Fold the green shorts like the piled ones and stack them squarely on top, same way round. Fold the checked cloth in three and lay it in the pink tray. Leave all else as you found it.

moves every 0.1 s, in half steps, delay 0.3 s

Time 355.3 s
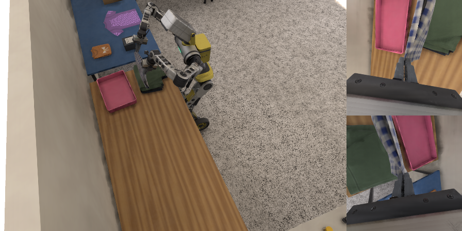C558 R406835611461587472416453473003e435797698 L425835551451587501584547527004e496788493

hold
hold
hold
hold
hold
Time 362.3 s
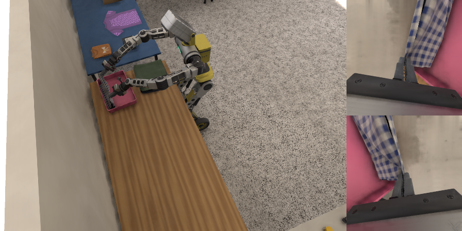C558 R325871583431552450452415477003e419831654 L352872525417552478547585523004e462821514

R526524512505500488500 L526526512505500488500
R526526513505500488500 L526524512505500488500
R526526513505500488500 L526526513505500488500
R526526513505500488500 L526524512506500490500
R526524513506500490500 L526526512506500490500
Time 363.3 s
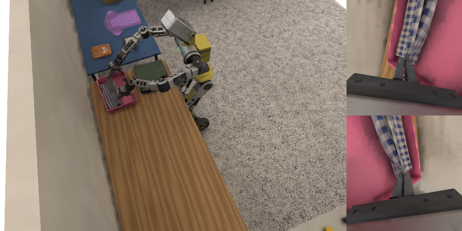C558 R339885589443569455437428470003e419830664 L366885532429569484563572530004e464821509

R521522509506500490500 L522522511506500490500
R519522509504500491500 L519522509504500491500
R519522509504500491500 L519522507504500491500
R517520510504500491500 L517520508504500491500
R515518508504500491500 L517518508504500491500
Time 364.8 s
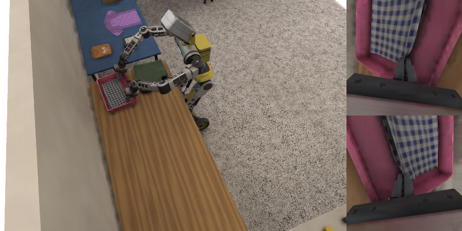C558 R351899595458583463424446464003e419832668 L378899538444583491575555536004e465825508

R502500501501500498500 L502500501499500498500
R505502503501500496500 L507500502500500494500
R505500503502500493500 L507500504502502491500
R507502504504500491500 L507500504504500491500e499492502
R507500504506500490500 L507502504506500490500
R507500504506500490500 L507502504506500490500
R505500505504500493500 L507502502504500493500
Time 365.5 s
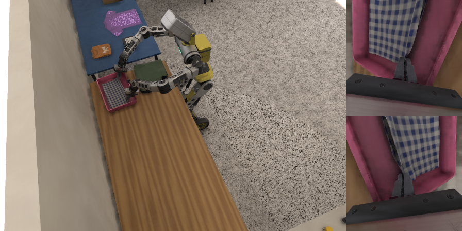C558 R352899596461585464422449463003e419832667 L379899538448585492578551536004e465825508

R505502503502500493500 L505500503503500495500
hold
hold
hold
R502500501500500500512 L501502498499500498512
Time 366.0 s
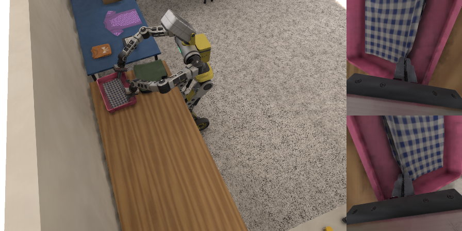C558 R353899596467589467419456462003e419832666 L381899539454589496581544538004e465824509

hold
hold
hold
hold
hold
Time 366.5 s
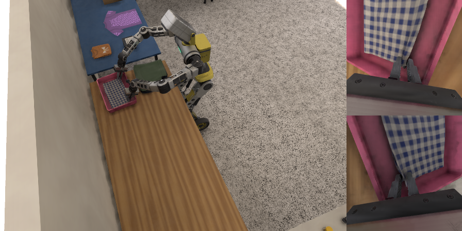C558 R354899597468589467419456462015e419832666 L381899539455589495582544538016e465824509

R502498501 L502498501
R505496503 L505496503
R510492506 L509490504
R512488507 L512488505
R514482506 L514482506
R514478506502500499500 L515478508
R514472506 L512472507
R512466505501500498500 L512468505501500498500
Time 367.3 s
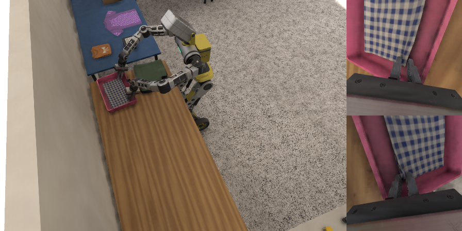C558 R356898598467589467419456462015e419830669 L383898540455589495581544538016e466823508

R510464506501500496500 L510464506
R509460502501500496500 L507460504501500498500
R507458502 L507458504503500495500
R505456503501500498500 L505456503
R505458503503500495500 L503456503501500496500
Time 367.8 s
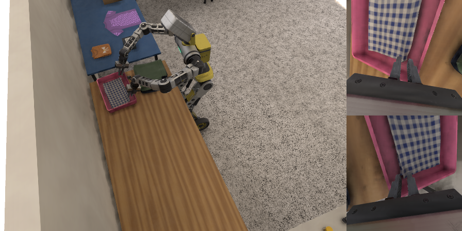C558 R359890599469589468418457461015e420826673 L386890541455589496582543538016e467818505

R502456501503500495500 L502456501
R502456499 L502456501503500495500e504476501
R502456501501500496500 L502458501e506474500
R502460501 L502460501501500498500
R502462499501500498500 L502462501501500496500
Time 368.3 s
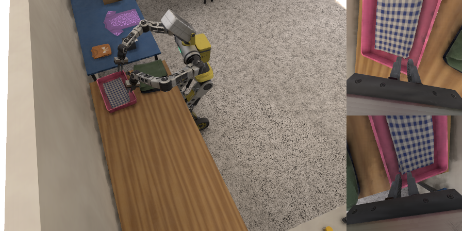C558 R360878600472591470417461461015e420820673 L387878542458591497583539539016e469812505

R502466499503500497500 L500464500
R500470500 L500470500501500498500
R500474500501500498500e500482492 L500476500501500498500
R500480500e500482494 L500478500501500498500
R500484500499500498500 L500484500
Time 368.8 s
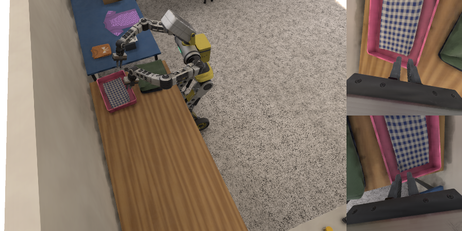C558 R361867600474592471416464460015e420816673 L388867542461592499584536540016e470807505

R500490500 L500490500
hold
R500498500 L500498500
hold
hold
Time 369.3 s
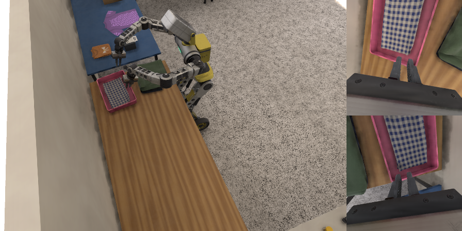C558 R361862600476593471415465460015e420812672 L388862542463593499585534540016e470805506

R507488504502500499540 L507488502502500499540
R517474508501500498540 L516474506501500498540
R526460512501500498540 L527460507499500498540
R535454515501502498540 L534454511500502500540
R543448519501502498540 L541448512502502499540
R551444521501502498523 L547444514501502498516
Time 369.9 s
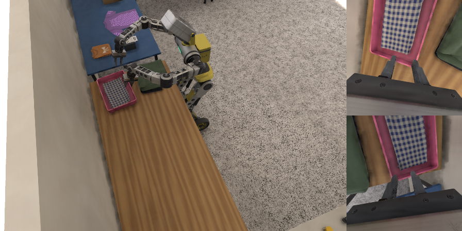C558 R363859601476593472415466460049e421811673 L390860543463593500585533540055e471804505

R559444525 L557442518501502496500
R564444528501502498500 L563444518501504496500
R569448531501504496500 L567448519
R573452532501504496500 L570454520501502496500e536470486
R577458531503502495500 L573458524503504495500e534472489
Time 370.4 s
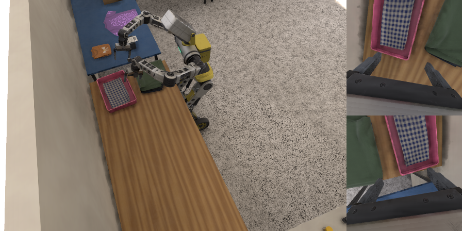C558 R375845606477594473414468461110e425804682 L401845547465594501586532539110e478796501

R577460531503502495500 L575460523503504495500
R577466531 L574466519501502496500
R572472530501502496500 L569472518501502496500
R566478528501502496500e524490529 L563478518501502496500
R558484523501502496500e523490525 L556484516501502496500
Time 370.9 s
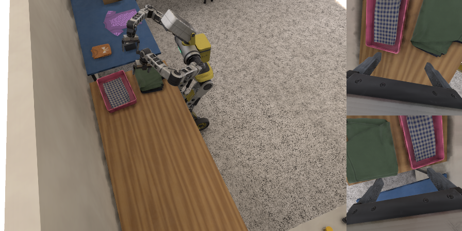C558 R394833615479595475412471463110e432799693 L421833552467594504588529537110e487789497

R546488518 L545488515
R535492513501500498500 L534492511501500498500
R519496507501500498500 L518496505
R507500502 L506500500
hold
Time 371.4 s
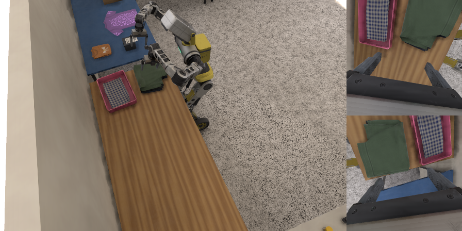C558 R411827621481595476411473464110e438797701 L437827557470595505590527535110e494786495

hold
hold
hold
hold
hold
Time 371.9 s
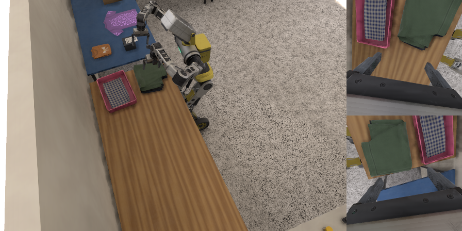C558 R414827622482595476410474464110e439797702 L439827557471595505590526536110e495786495

hold
hold
hold
hold
hold
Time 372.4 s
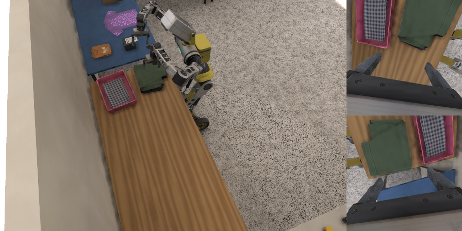C558 R414827622482596476410474464110e439797702 L439827557471595505590526536110e495786495

done
